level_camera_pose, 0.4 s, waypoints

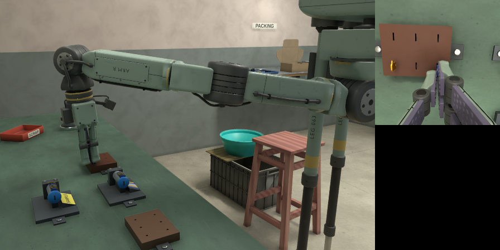R -253 296 811, 7 100 4, 50 0 -87, 1. Camera 1158, 0 25 97, 100 0 0
R437574453507600504550500413001

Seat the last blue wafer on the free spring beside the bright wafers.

R437573453509599505550500414000
